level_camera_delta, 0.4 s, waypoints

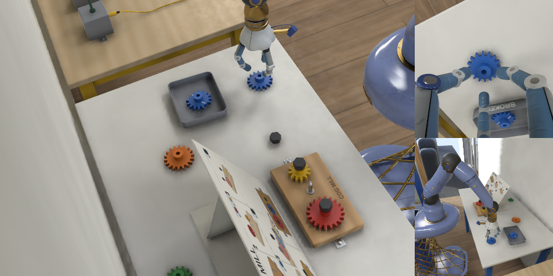R 0 1235 1233, -1 100 0, -49 0 -87, 44, tips 0 -30 146, 26 15 147, -26 15 146. Base. Camera 1300, -9 78 62, 99 11 0

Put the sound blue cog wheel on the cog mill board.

R498531500501499500481t500510498i487493496m511494497 B500500500
